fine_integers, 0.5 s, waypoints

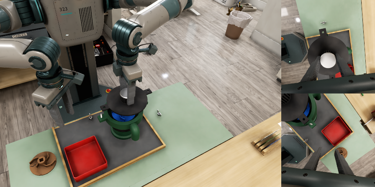R 625 -216 200, 1 1 -100, 66 -75 0, 48. L 637 13 210, -1 0 -100, 100 -5 -1, 54. Base. Camera 1121 -231 781, -59 37 -72, 49 87 5
62504,-21576,19976,-29382,-11011,-135,4812,63736,1306,21030,-22687,-21631,55,5352,0,0,0

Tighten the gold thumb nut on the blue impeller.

62451,-23378,19945,-26059,-17562,-5,4812,63907,-487,19825,-22731,-21666,54,4384,-3,-3,2
